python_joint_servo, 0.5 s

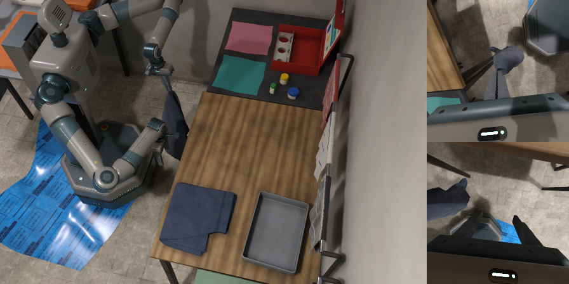R joints 60 39 -80 114 65 -91 73, 509 -169 700, 0 0 -100, 0 -100 0, 89. L joints 98 40 -109 139 71 -78 6, 456 160 839, 20 -1 -98, -98 9 -20, 2. Torso joints 624. Base. Camera 1029 -1123 2436, -14 53 -84, 97 22 -2
right.servo_j([1.054, 0.679, -1.402, 1.995, 1.139, -1.582, 1.277])
right.gripper.move(0.089)
left.servo_j([1.710, 0.698, -1.901, 2.422, 1.246, -1.354, 0.106])
left.gripper.move(0.002)
torso.move(0.624)
base.move(0.000, 0.000, 0.000)

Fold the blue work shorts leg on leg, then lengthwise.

right.servo_j([1.061, 0.679, -1.404, 1.997, 1.145, -1.583, 1.280])
left.servo_j([1.716, 0.699, -1.899, 2.424, 1.255, -1.356, 0.105])
left.gripper.move(0.000)
torso.move(0.671)
